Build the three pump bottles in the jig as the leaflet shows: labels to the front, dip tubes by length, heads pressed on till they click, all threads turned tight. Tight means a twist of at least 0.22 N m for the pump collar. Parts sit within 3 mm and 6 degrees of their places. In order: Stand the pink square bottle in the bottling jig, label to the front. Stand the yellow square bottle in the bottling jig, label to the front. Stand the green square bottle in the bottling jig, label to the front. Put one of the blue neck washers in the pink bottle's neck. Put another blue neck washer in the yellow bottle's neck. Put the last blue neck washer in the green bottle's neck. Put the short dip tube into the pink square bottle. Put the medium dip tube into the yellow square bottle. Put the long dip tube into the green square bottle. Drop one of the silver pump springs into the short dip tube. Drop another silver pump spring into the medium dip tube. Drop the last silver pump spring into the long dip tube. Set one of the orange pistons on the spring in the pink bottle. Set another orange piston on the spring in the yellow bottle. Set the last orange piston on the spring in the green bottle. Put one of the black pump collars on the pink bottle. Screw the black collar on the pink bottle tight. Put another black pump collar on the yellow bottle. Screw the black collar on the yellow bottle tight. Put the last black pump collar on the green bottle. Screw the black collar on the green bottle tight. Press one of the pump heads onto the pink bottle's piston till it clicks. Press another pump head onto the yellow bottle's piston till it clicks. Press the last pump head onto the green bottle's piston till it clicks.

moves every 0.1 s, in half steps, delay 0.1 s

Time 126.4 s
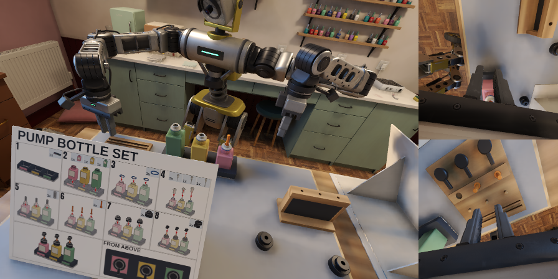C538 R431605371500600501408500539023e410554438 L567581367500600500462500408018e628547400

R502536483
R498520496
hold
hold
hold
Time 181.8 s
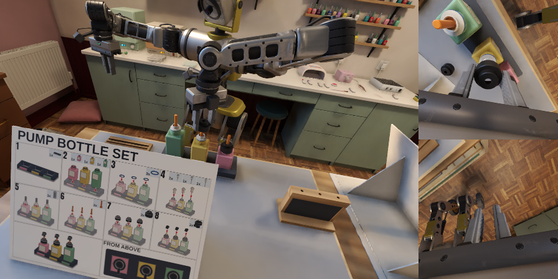C538 R406581449500600500411500546018e396548516 L506588375500600500585500553043e577517373

L498512499
L498512499
L500510500
L500510500
L500510500
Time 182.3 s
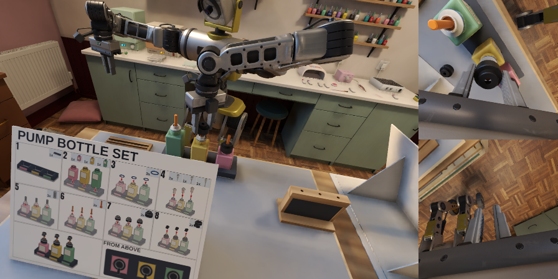C538 R406581449500600500411500546018e396548516 L506591375500600500585500553043e576518373

L500512500
L500512500
L500512500
L500510500
L500510500
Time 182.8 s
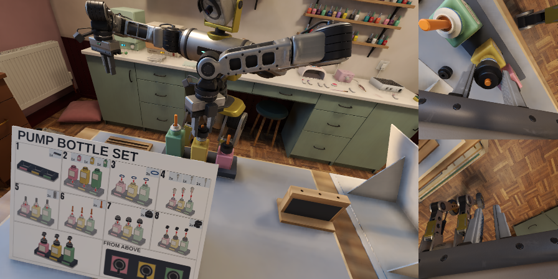C538 R406581449500600500411500546018e396548516 L506595375500600500585500553043e575519372

L500512500
L500512500
L500510500
L500510500
L499512502
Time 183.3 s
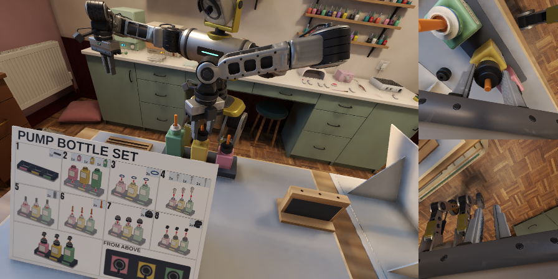C538 R406581449500600500411500546018e396548516 L506598375500600500585500553043e575520371

L500512500
L500508500
L500502500
L500500500
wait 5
L500500500500548500500
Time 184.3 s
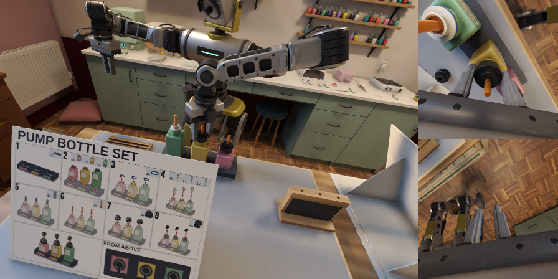C538 R406581449500600500411500546018e396548516 L506599375500600500585500553043e574521371

L500500500500596500500
L498500499500612500500
L498500499500612500500e504514495
L498500499499614502500
L498502499500614503500
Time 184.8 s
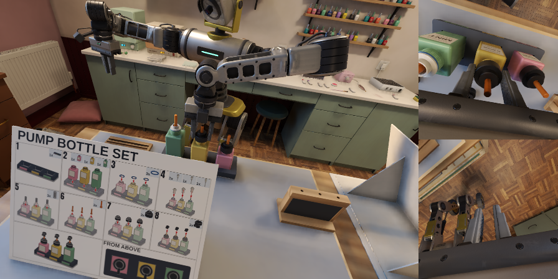C538 R406581449500600500411500546018e396548516 L506599375500600500595500468043e575525369

L500502500500614503500e503512497
L500502500499614502500
L499502502499614502500
L498500499500614500500
L498500499500614500500
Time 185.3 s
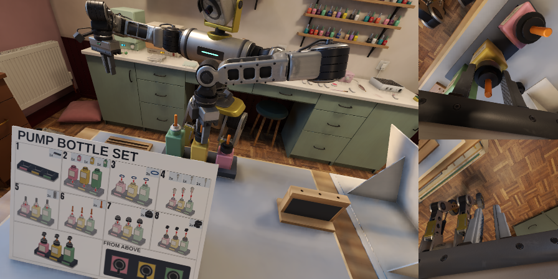C538 R406581449500600500411500546018e396548516 L506599375500600500517500401043e576529368

L498502499500614500500e503510497
L500502500499614502500
L500502500499614502500
L498500499499614502500e501508498
L498500499500614500500
